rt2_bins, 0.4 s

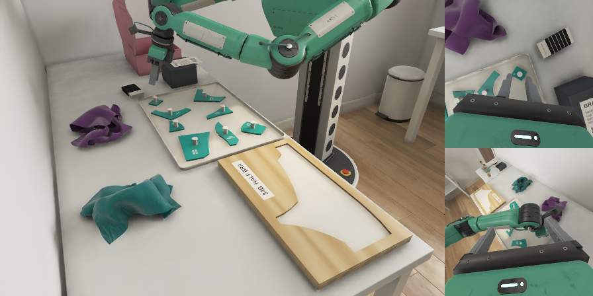R 502 -210 380, 60 49 -64, 59 -81 -7, 110. L 621 -247 96, 21 -27 -94, -79 -61 0, 30. Base. Camera 1219 616 501, -60 -57 -56, -67 74 -3

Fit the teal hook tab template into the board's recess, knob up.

0 128 128 128 128 128 128 0 128 118 101 130 129 125 185 128 128 128
